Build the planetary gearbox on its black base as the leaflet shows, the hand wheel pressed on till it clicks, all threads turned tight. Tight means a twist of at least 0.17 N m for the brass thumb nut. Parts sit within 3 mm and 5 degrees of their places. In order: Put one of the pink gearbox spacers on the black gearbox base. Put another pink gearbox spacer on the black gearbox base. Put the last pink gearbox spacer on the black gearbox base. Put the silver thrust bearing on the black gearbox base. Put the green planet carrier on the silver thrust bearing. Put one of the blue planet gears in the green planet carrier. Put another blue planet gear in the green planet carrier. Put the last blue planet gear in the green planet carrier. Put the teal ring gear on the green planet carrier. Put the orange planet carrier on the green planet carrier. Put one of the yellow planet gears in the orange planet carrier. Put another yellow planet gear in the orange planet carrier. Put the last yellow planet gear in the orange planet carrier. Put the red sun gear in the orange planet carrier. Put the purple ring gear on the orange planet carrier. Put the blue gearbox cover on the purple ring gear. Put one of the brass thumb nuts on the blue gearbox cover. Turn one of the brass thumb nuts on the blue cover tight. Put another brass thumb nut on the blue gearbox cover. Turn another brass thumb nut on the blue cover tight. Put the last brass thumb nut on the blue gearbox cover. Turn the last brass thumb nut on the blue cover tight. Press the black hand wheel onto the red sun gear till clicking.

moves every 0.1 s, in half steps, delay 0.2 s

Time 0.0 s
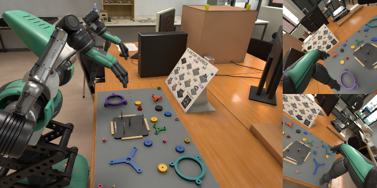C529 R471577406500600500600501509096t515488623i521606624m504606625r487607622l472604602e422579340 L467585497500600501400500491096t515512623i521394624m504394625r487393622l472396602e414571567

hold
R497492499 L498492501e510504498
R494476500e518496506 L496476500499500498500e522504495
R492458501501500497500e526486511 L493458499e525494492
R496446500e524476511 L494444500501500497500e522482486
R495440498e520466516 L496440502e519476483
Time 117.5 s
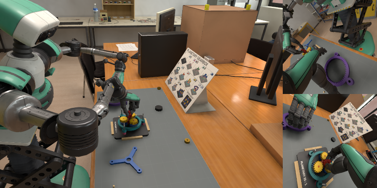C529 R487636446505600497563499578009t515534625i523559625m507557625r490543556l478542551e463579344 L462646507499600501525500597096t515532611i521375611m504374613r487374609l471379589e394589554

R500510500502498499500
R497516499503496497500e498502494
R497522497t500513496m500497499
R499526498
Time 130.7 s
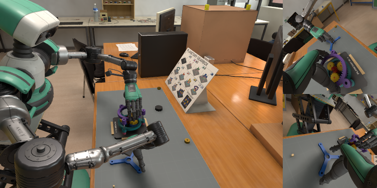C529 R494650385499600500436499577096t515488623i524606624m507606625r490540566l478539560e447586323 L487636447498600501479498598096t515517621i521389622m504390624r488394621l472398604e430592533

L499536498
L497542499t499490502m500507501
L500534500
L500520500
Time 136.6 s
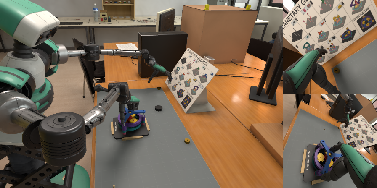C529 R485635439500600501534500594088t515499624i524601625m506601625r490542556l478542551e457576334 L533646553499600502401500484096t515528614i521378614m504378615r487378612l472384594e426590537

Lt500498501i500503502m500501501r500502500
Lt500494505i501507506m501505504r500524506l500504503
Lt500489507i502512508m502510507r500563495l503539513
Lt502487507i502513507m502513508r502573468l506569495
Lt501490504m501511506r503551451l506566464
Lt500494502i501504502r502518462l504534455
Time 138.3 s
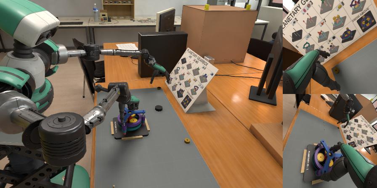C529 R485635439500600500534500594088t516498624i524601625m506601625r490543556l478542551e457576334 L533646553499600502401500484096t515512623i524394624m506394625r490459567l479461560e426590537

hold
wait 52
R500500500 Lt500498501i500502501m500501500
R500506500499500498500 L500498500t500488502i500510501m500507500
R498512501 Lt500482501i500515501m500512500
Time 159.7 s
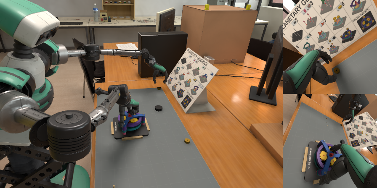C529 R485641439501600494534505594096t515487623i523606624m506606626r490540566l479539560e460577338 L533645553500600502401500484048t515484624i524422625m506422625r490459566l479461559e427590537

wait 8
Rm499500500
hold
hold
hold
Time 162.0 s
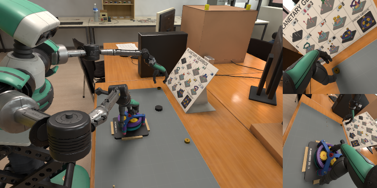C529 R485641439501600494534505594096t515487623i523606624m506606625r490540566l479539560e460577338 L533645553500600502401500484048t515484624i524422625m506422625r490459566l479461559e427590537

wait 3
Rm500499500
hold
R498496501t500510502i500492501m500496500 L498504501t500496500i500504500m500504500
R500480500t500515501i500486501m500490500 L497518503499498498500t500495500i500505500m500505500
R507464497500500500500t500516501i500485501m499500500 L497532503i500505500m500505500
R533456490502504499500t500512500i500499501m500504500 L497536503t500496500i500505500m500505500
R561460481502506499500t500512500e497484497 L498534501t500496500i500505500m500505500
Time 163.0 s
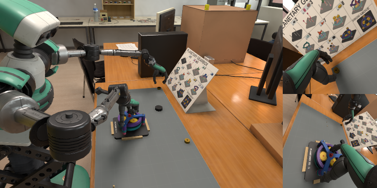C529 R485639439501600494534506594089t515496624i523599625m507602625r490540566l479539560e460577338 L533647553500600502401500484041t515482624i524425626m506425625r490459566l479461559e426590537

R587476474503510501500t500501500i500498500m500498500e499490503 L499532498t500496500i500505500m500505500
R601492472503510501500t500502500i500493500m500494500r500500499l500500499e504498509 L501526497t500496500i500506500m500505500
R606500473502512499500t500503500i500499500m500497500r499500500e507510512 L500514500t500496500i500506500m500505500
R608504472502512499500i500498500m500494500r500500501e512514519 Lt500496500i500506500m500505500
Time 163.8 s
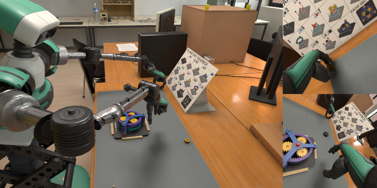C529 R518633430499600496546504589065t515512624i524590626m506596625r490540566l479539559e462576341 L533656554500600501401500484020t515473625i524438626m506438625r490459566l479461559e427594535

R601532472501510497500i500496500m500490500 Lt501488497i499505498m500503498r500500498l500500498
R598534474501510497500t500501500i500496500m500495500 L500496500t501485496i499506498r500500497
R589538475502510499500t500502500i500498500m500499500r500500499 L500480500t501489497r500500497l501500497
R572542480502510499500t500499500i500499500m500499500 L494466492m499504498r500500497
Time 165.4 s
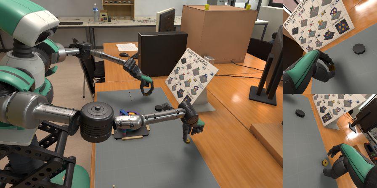C529 R555649420499600499557501582047t515516624i524578626m506578625r490540566l478539560e468589366 L509648514501600501407501462017t515471624i524440626m506440625r490458557l478459551e412590547

L447466411499486503500e532494482
L448456413501488502500e535492479
L449450415500488500500e539492475
L449452415498488501500
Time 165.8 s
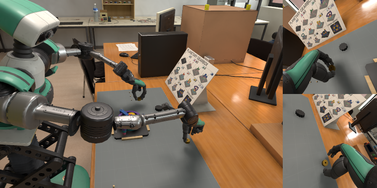C529 R555650420499600499557501582047t515516624i524578626m506578625r490540566l478539560e468589366 L497644495500600501412500452017t515471624i524440626m506440625r490458556l478458551e416590545

L447464411499486503500
L447476410501486502500
L447490411501486502500e558490443
L452498423499488503500e552470448
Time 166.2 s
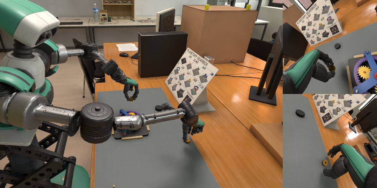C529 R555649420499600499557501582047t515516624i524578626m506578625r490540566l478539560e468589366 L487635477501600500417501444017t515471624i524440626m506440625r490458556l478458551e425589539

L467506447501492502500e538464460
L481512471e522476475
L493506490e509488490
L498502496e502496499
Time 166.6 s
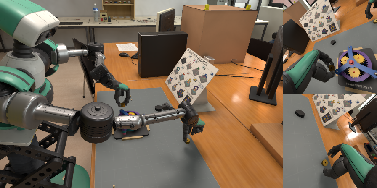C529 R555649420499600499557501582047t515516624i524578626m506578625r490540566l478539560e468589366 L477635462501600500422501437017t515471624i524440626m506440625r490458556l478458551e435585528

L500498500498500501500
hold
hold
L499506498499500498500
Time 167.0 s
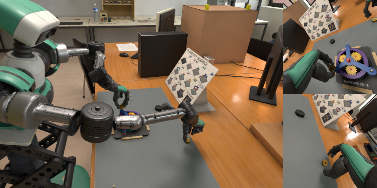C529 R555649420499600499557501582047t515516624i524578626m506578625r490540566l478539560e468589366 L477636460500600500422500437017t515471624i524440626m506440625r490458556l478458551e436584527

L499512498498500494500e500494500
L499512498e501486502
L500508500e500486500
L500504500t500486496r499499500e501492497
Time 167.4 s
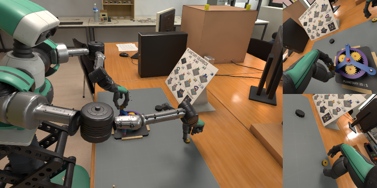C529 R555649420499600499557501582047t515516624i524578626m506578625r490540566l478539560e468589366 L477637460501600499422501437017t515471624i524440626m506440625r490458556l478458551e436584527

hold
hold
hold
hold
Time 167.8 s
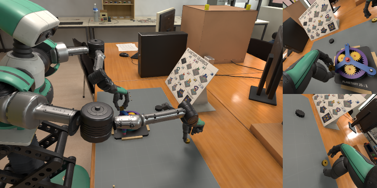C529 R555649420499600499557501582047t515516624i524578626m506578625r490540566l478539560e468589366 L477638460502600499422501437017t515471624i524440626m506440625r490457556l478458551e436582527

L499500498501546502500
L499500498504590505500e447480566
L497498499503612503500
L497498499501614502500e420486573
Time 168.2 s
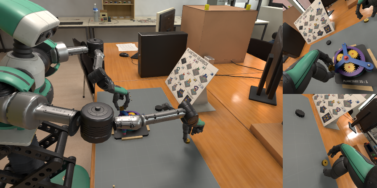C529 R555649420499600499557501582047t515516624i524578626m506578625r490540566l478539560e468589366 L477638460501600499411500455017t514471624i523440625m506439625r490457556l478458551e434581530

L497500499500614500500
L497500499498612501500e436482544
L498500501498602501500
L498500501497590499500
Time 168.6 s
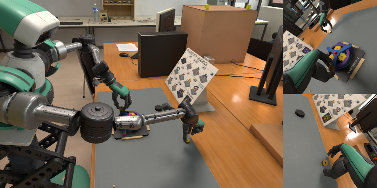C529 R555649420499600499557501582047t515516624i524578626m506578625r490540566l478539560e468589366 L476638460499600502406499534017t514471624i524439625m506439625r490457556l478458551e419578544

L500500500497584499500
L500498500498584501500e512502493
L500498500498584501500
L500498500498592501500
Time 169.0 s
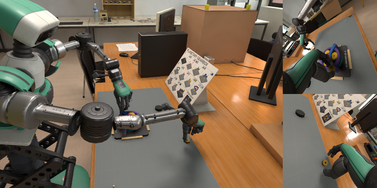C529 R555649420499600499557501582047t515516624i524578626m506578625r490540566l478539560e468589366 L476638460501600501446500584017t514471624i524439626m506439625r490457556l478458551e414576547

L499498498501602502500
L499498498501610502500
L497498499501614502500
L497496499498588501500
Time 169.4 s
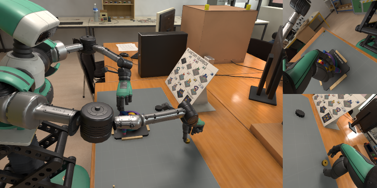C529 R555649420499600499557501582047t515516624i524578626m506578625r490540566l478539560e468589366 L477639460501600501510499599017t515471624i524439626m506439625r490457556l478458551e421580542

L499496498499542503500
L499496498501512502500
hold
hold
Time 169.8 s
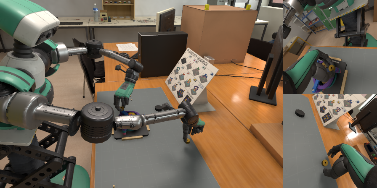C529 R555649420499600499557501582047t515516624i524578626m506578625r490540566l478539560e468589366 L477639460500600500556500583017t515471624i524439626m506439625r490457556l478458551e431584533

L498498501500498500500t500487496m500505498
L500498500500494500500t500494499i500504499m500502499
L500498500500482500500t500501500i500499500m500499500e491492510
L500498500502444499500
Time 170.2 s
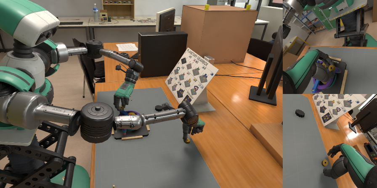C529 R555649420499600499557501582047t515516624i524578626m506578625r490540566l478539560e468589366 L477639460500600500556500583017t515471624i524439626m506439625r490457556l478458551e432584532

L500500500502404499500t500501500i499498500m500499500e440484558
L499500503500388500500t500501500i500498500m500498500
L498500501497392499500
L500500500497402499500e451472534
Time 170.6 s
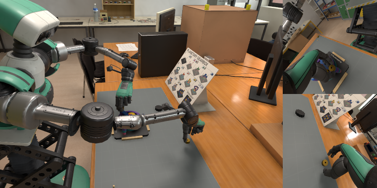C529 R555649420499600499557501582047t515516624i524578626m506578625r490540566l478539560e468589366 L477639460500600502511498599021t515473624i524437626m506438625r490457556l478458551e425582539

L499500498500410500500t500499500
L499498498500416500500i500498500m500498500r500501502l500501501
L497500499500416500500r500501504l501502505e492502506
L499500503500412500500
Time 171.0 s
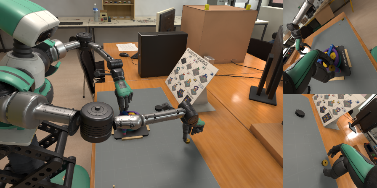C529 R555649420499600499557501582047t515516624i524578626m506578625r490540566l478539560e468589366 L477638460500600501446499584023t515473624i524435626m506436625r490457556l478458551e415576546

L501498502499410498500r500500503
L502498499499400498500r500500503l500501503
L500500500500386500500e570506449
L500500500501376502500r500500502l501501502
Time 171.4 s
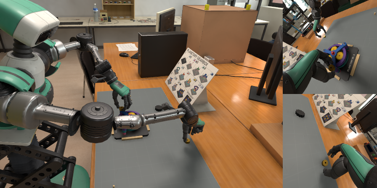C529 R555649420499600499557501582047t515516624i524578626m506578625r490540566l478539560e468589366 L476638460500600500407500536024t515473624i524434626m506434625r490458561l479460555e415577546

L500498500503374501500r500500502l501500502e593510411
L498500501503376501500e586504401
L497500499503376501500e576468396
L497500499503376503500r500501501l500500501e560434396
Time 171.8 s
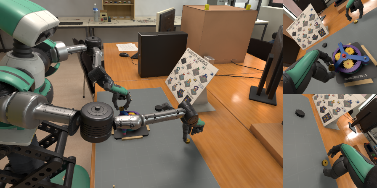C529 R555649420499600499557501582047t515516624i524578626m506578625r490540566l478539560e468589366 L476638460500600499412499452024t515473624i524434626m506434625r490458564l479461558e431579533

L497496499503378503500e543420401
L498496501503414503500r500501501e523442432
L498498501503462501500r500501501
L498498501501492502500
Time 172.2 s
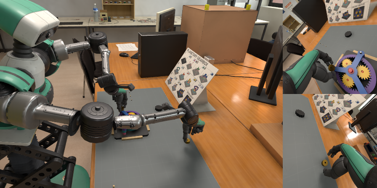C529 R555649420499600499557501582047t515516624i524578626m506578625r490540566l478539560e468589366 L477638460501600500479500402024t515473624i524434626m506434625r490459565l479461560e443569513

hold
hold
hold
L499500498500506500500t500498500i500503499m500501500e499490498
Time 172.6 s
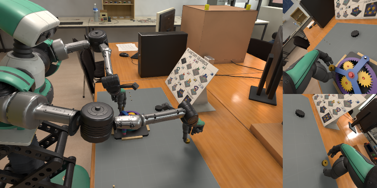C529 R555649420499600499557501582047t515516624i524578626m506578625r490540566l478539560e468589366 L477638460500600500487500401024t515473624i524434626m506434625r490460566l479461560e445566510

L500500500500518500500t501497499e495472498
L500498500500558500500t501486496i499508498m500506498r500500498l500500498e484462518
L500498500500598500500t500501500i500503500m500504500r500499500l501500500e469460546
L498498501500620500500t501488497i499505499m500505498r500500499l500500499
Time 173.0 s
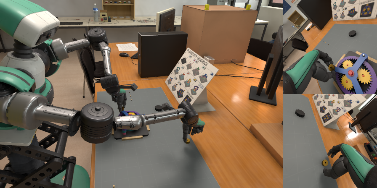C529 R555649420499600499557501582047t515516624i524578626m506578625r490540566l478539560e468589366 L477638460500600500477500403021t515471624i524436625m506435625r490460566l479461560e444563509

L498498501500622500500t502475491i498511496m500511495r500500497l500499498
L499498498500622500500t503465485i497516494m499515493r500500497l501500497
L500498500500622500500r500500497l501499497e422504598
L502498499497622499500i497517494m499516493r500500497e417506587
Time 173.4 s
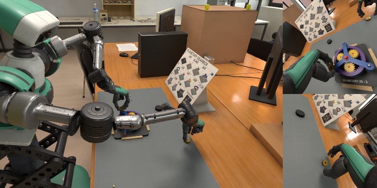C529 R555649420499600499557501582047t515516624i524578626m506578625r490540566l478539560e468589366 L476638460499600501412500453017t516469624i524438625m506437625r490460563l478461557e436557522

L502498499497616499500i498516494l500500498
L502498499499598498500t502469487i498515495m501514494r500499497l500500498e446498542
L502498499499580498500t501473489i498513496m501512495l500499498
L502498499500570500500t501476490i497510496m501511495r500499497l500499498
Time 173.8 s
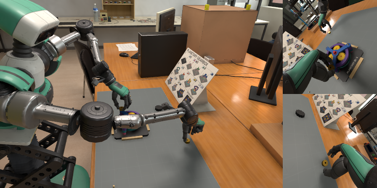C529 R555649420499600499557501582047t515516624i524578626m506578625r490540566l478539560e468589366 L476639460499600501406499535015t516468624i524439625m504438624r490460560l479460555e420558539

L502498499498566501500t500480493i498507497m500509496l500499498
L503498497498564501500t500484495i498506498m500507497r500499498e500530511
L503498497500564500500i499506498l500499499e504560516
L501498497498564501500r500499499e508576514
